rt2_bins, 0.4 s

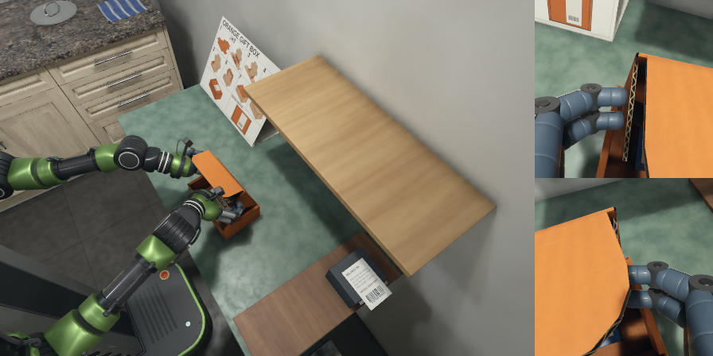R 511 -94 137, 79 -10 -60, -15 -99 -5, 0, tips 0 -10 127, 12 5 130, -12 6 128. L 509 83 138, 77 13 -63, 20 -98 4, 0, tips 0 10 127, 12 -5 130, -12 -6 128. Base. Camera 349 -474 925, 30 44 -85, 83 -55 1

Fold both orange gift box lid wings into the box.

0 118 128 111 130 90 128 255 128 128 128 128 128 127 128 128 129 117 127 112 129 92 127 255 128 129 129 128 130 126 128 128 128 128 128 128
